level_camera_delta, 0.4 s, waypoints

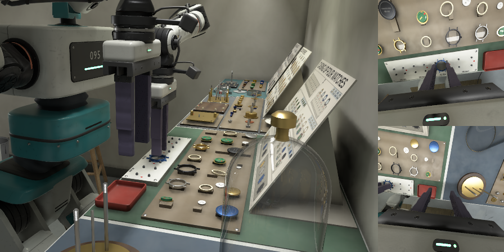R -84 190 572, 0 100 0, -23 0 -97, 60. L -63 295 847, 0 100 0, -23 0 -97, 31. Base. Camera 332, 1 27 96, 100 -4 0

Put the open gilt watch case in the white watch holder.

R500499501500500500500 L599486586500480500518
